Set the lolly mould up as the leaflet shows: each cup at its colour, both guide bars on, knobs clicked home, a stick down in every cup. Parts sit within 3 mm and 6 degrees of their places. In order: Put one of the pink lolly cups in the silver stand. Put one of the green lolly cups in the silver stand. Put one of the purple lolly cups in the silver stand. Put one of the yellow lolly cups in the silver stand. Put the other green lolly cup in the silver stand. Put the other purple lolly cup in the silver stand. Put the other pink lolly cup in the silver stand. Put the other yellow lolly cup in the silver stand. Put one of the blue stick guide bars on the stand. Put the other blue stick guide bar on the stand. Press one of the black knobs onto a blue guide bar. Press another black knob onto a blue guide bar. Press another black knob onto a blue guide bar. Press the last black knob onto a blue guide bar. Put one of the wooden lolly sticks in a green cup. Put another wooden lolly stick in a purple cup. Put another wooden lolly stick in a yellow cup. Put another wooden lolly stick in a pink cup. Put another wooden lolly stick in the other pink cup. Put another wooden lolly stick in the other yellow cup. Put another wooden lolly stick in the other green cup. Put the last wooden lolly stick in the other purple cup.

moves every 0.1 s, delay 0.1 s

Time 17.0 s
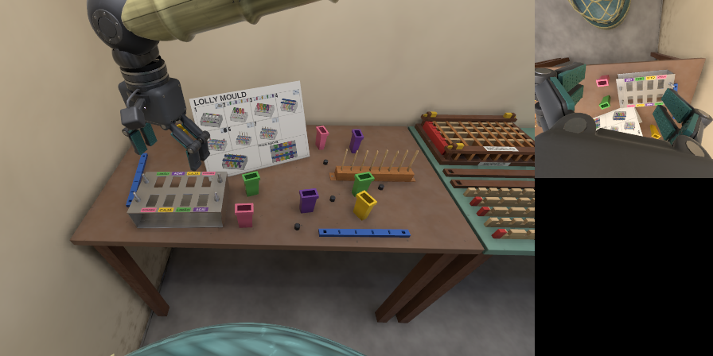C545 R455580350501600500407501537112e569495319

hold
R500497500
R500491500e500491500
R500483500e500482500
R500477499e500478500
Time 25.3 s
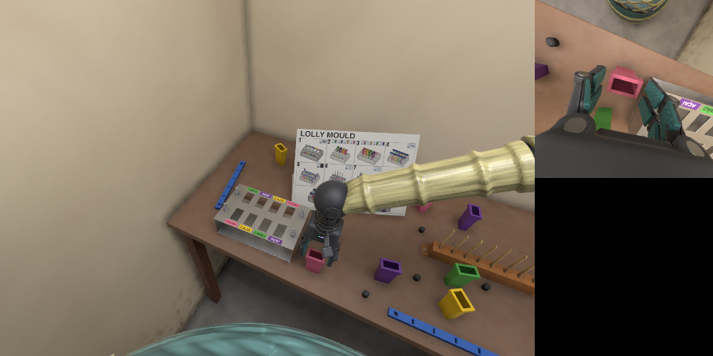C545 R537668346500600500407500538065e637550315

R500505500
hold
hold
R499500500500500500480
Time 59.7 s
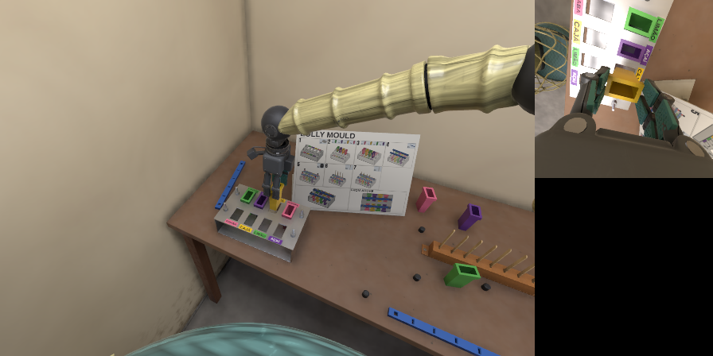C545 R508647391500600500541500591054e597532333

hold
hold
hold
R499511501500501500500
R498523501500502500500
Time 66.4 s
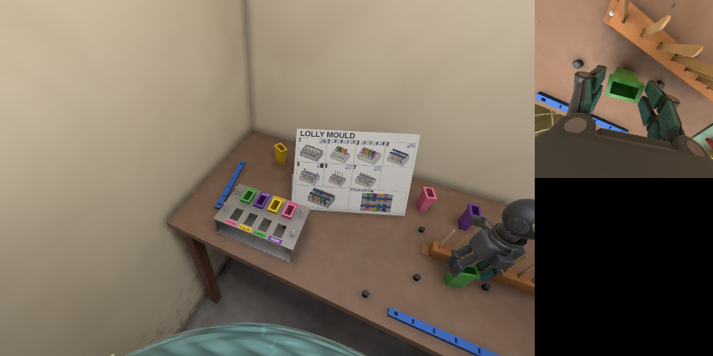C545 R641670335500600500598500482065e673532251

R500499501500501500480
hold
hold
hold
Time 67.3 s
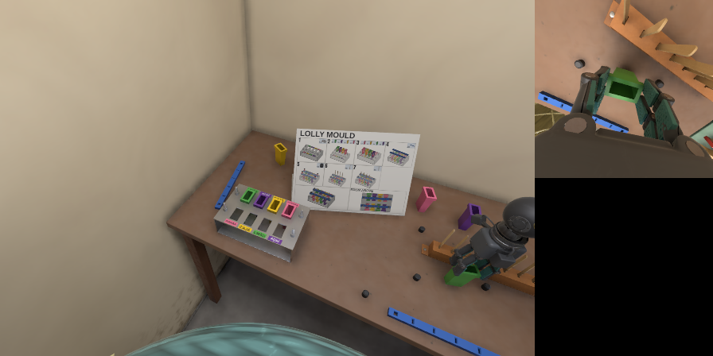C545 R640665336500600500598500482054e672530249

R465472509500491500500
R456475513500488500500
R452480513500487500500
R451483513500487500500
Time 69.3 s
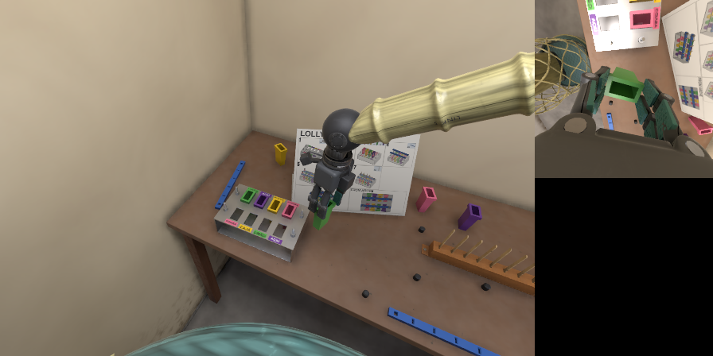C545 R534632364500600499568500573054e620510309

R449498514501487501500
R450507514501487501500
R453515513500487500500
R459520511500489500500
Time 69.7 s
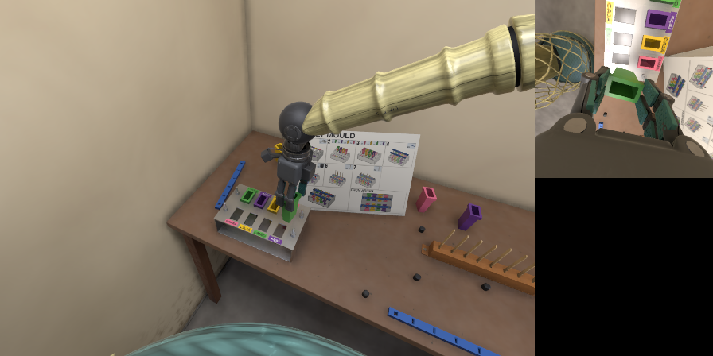C545 R513634370501600499552500585054e604515322

R465523509501491501500
R474523506501493501500
R483520505501495500500
R492516503
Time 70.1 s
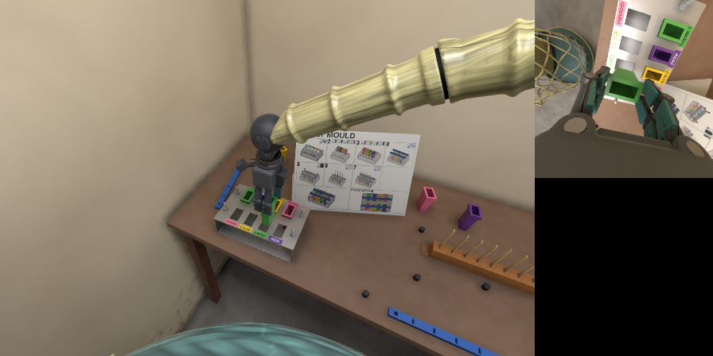C545 R501643373500600500543500590054e595521329

R497511501
R500505500500500501500
hold
hold
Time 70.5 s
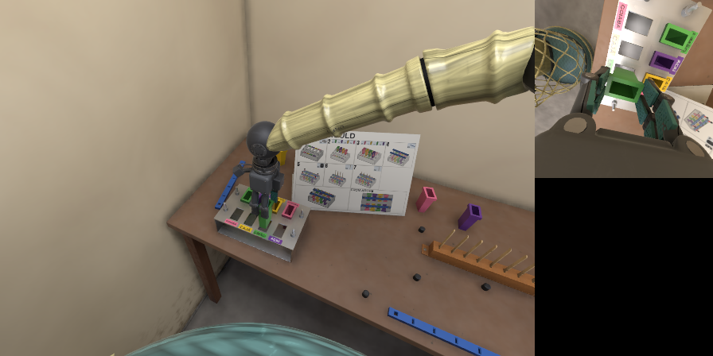C545 R500647374500600500541500591054e593525332

hold
R499511500
R499523500
R500533500
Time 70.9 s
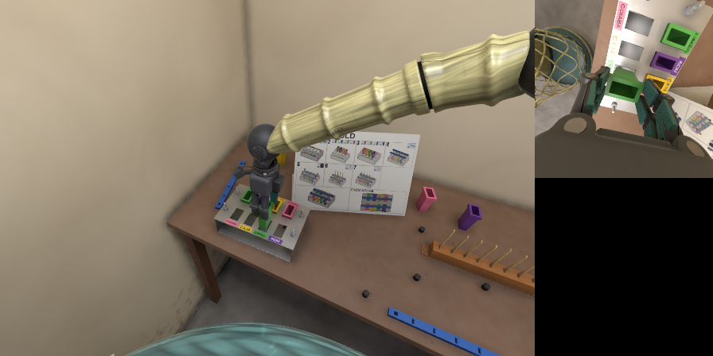C545 R499652374500600500542500591054e592528333

R500536500
R499531499e491513508
R500523499e492510506
R500517500
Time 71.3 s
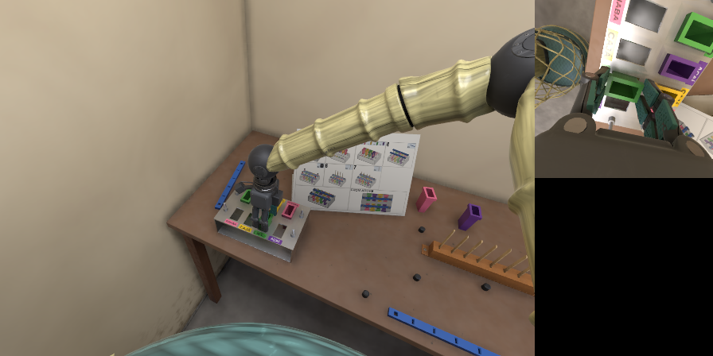C545 R499665373500600500541500591054e589535337

R500513500
R500507500
hold
hold
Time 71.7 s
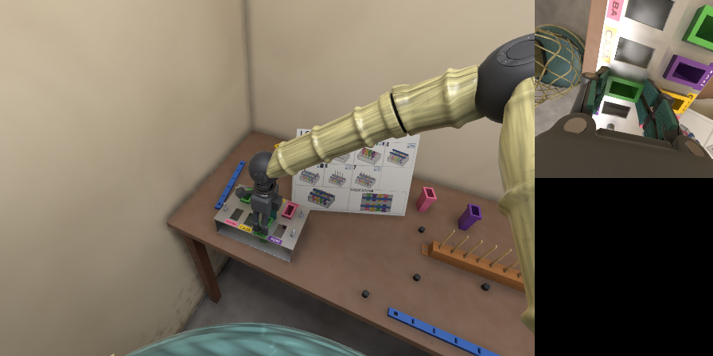C545 R499669374500600500541500591054e588537338

R500502500500500500510
R500502500500500500506
hold
hold
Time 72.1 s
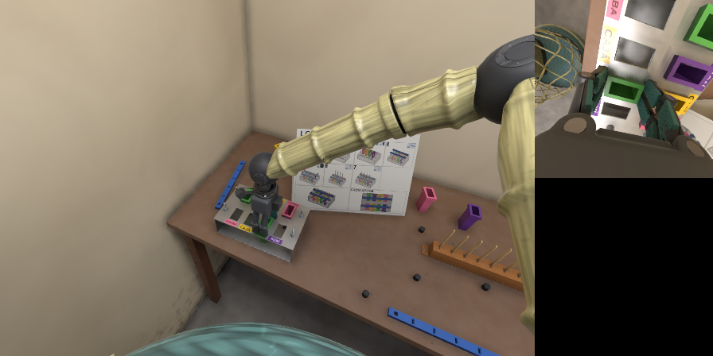C545 R499669373500600500541500591061e588537338

R500492499
R500481500
R509472501
R525468501
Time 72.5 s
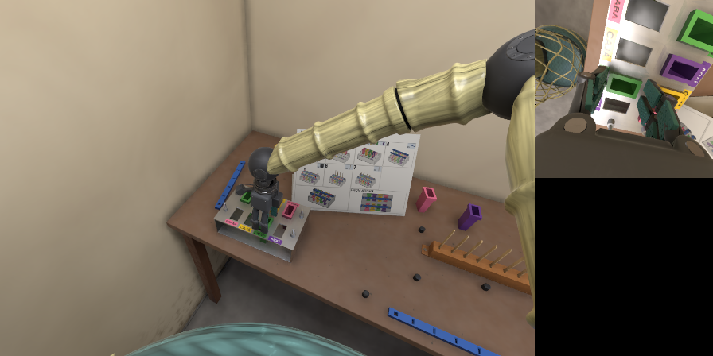C545 R501662374500600500541500591061e591533335

R539471502500500500503
R548478503
R552486504500500500504
R553493504
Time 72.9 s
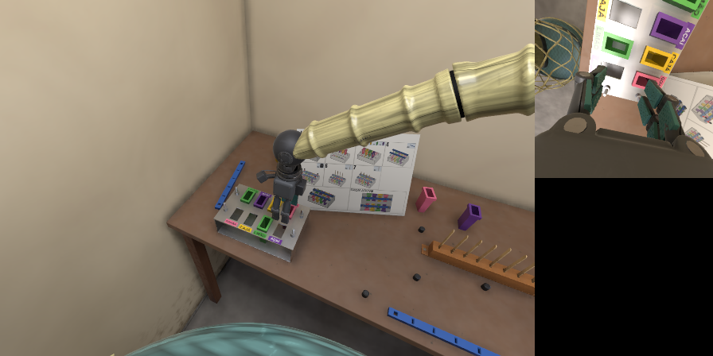C545 R521652375499600500541500591065e608527326

R554497504
R554499504
R554501504500500499503
R555502504
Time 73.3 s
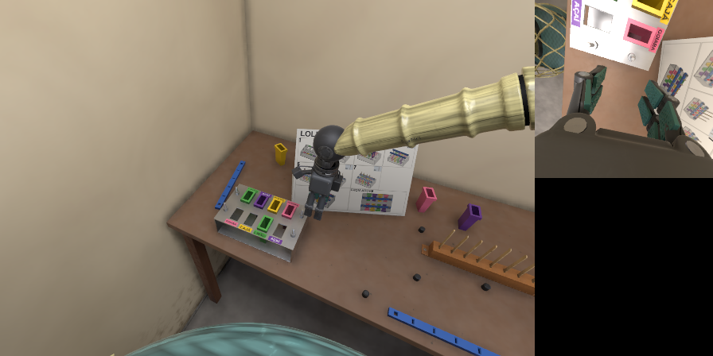C545 R542651377499600500541500591067e622527318

R554501504e530501477
R554501504
R554501504500500500503
R555502503
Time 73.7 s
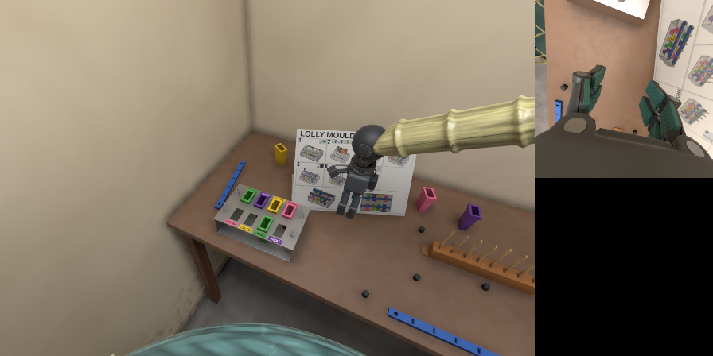C545 R566652379500600500541500591070e636528308

R554501504500501499500
R554501504
R553501504500500499504
R554501504
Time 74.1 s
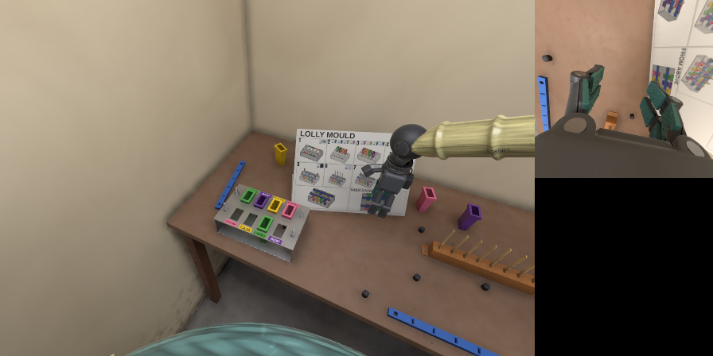C545 R593653380500600500542500591075e651533294

R555501504
R554502504
R554502504
R554501504
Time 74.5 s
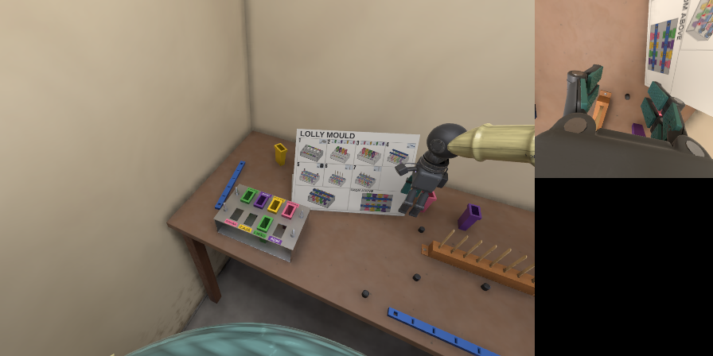C545 R614653382500600500542500591075e657536287

R554501504
R554502504
R554502503
R554501504
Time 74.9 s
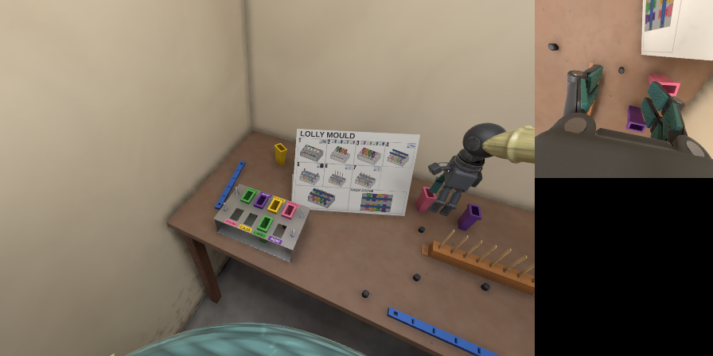C545 R642654384499600500542500591075e665542278

R554502504
R552504504
R548505503
R543506503500501499500
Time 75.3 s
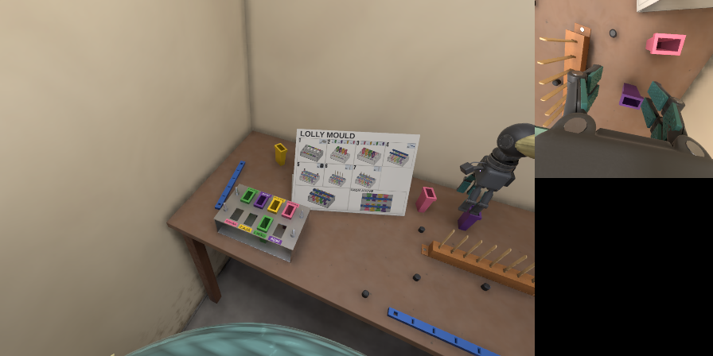C545 R662655386499600500542500591075e667546276

R535509502
R525511502
R516511502
R508508501
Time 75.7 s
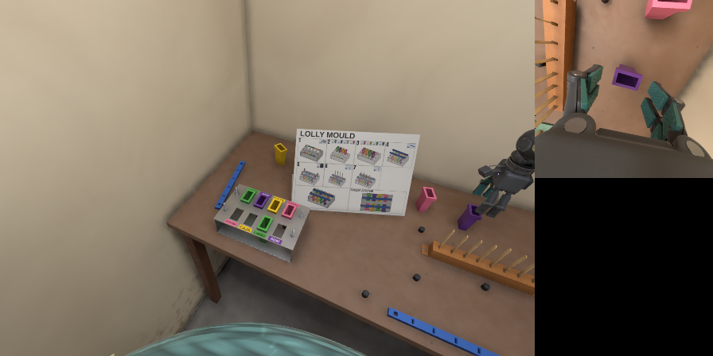C545 R677660387500600500542500591075e668553277

R502506500
hold
hold
hold
hold
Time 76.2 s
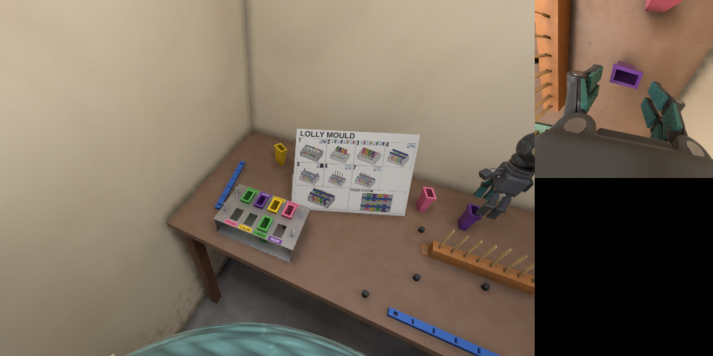C545 R678662387500600500542500591075e668554277

R496509503500499500496
R493518505500499500490
R494520504
R498516501
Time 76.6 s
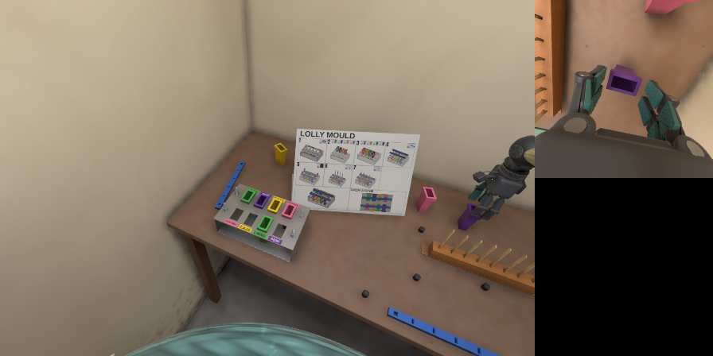C545 R676668388500600500542500591065e667557280

R499508499
hold
hold
R499499500500500500480
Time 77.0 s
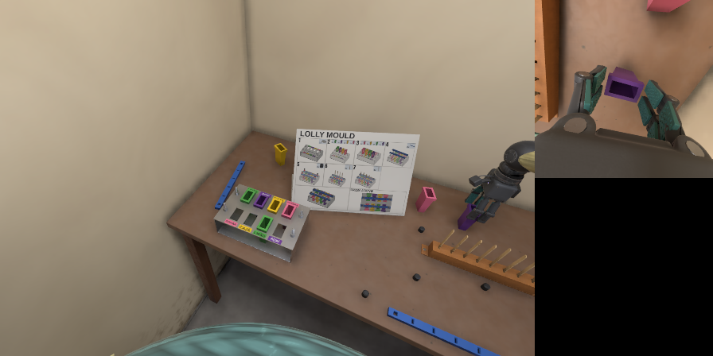C545 R676670388500600500542500591065e667558281

hold
hold
hold
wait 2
R497488500
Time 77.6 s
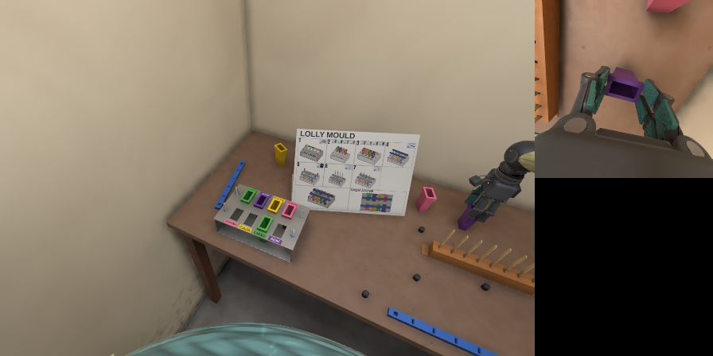C545 R676670388500600500542500591054e667558280

R491477499
R476472497
R460474495
R451478495
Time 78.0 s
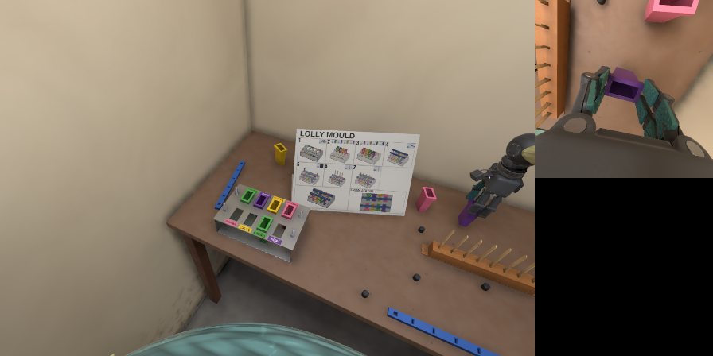C545 R669661387500600501542499591054e667551278

R447482494
R445486494e493480503
R445487494e491480506
R445488494
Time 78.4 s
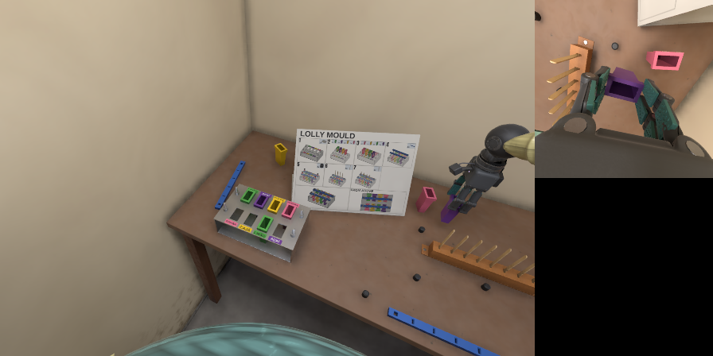C545 R646654384501600501542499591054e665541278

R445488494
R446488494
R446488494
R445489494
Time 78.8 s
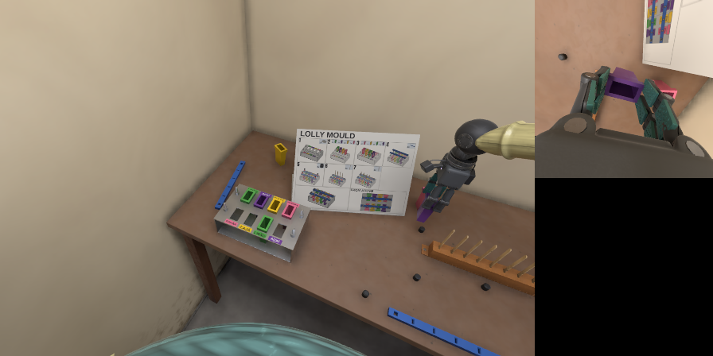C545 R625649382501600500542499591054e661536281

R445489494
R445488494
R446488494
R446489493
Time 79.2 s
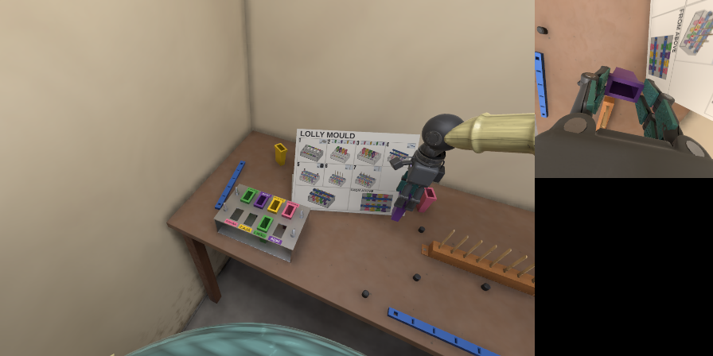C545 R599644379501600500542500591054e652528289

R446489494
R446488494
R446488494
R446489493
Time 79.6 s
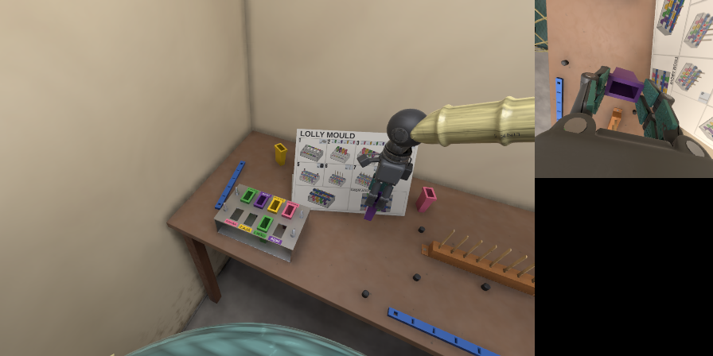C545 R575639376501600500542500591054e642521298

R446489493
R446489494
R446489494
R445490493500499501500
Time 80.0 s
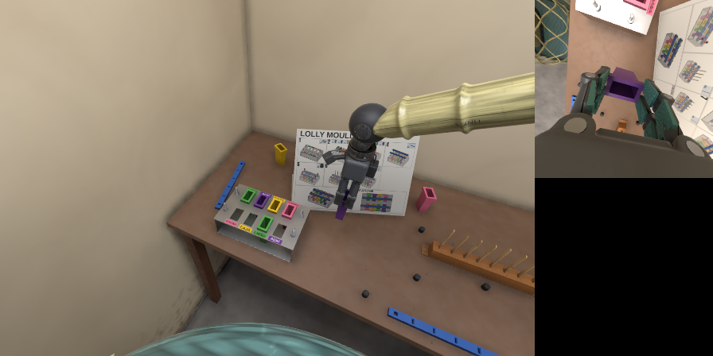C545 R554635373501600500542500591054e633517304

R446492493
R446498493
R447505494
R454516495
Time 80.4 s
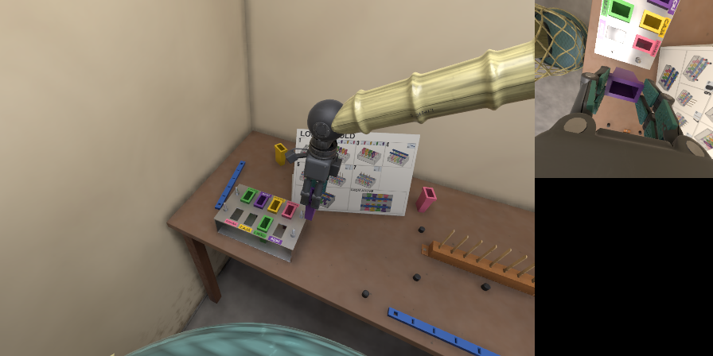C545 R527632370500600500541500591054e613513316

R464525496e468508522
R475527497
R484524498
R492518499
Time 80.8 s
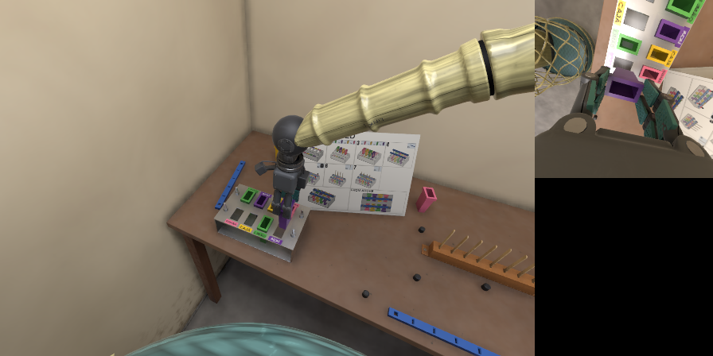C545 R513643368500600500541500591054e602518325

R498511500
R500505500
hold
hold
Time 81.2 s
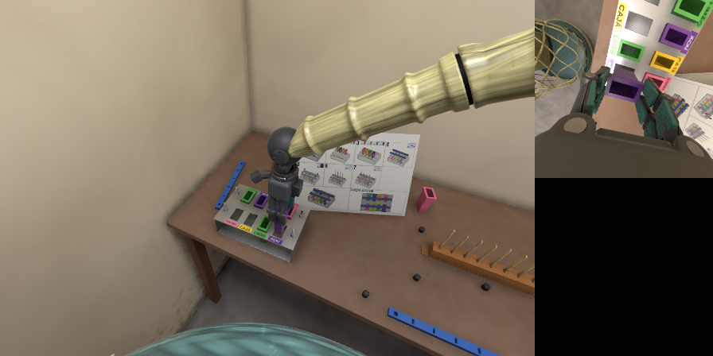C545 R511647368500600500541500591054e600519326

hold
R500511500
R500523500500501500500
R499533500
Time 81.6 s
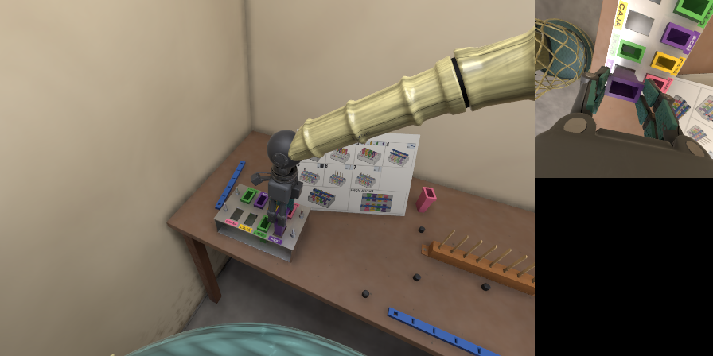C545 R511650368500600500541500591054e600520327

R500536500
R499532500
R500524500
R500517500
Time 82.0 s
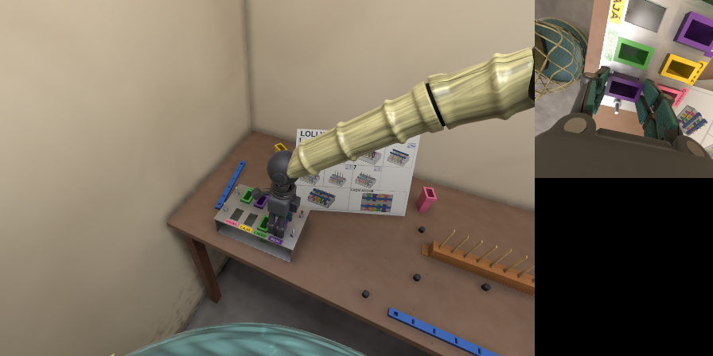C545 R511666368500600500542500591054e597530332

R500513500
R500507499
hold
hold
R500503499500500500510
